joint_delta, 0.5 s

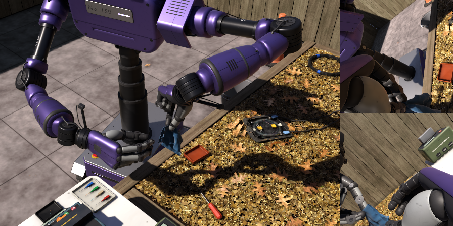R joints 57 -2 -69 71 -61 40 -171, 555 408 850, -75 64 -17, 65 76 0, 27, tips 26 55 218, 42 108 220, 11 109 220, -17 70 116, -37 68 104. L joints -29 104 33 117 137 -87 -127, 466 488 911, 14 -24 -96, 87 49 0, 0, tips 27 -68 217, 42 -89 219, 11 -88 218, -18 -75 98, -39 -73 89. Torso joints 344. Camera 1665 1085 2066, -69 -35 -63, -45 89 0

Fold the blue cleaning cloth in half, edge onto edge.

R451473572476469552495499t500500500r500500500l501500500 L481499516483518466391500t502484494i498507497m499506497r500500500l501500500
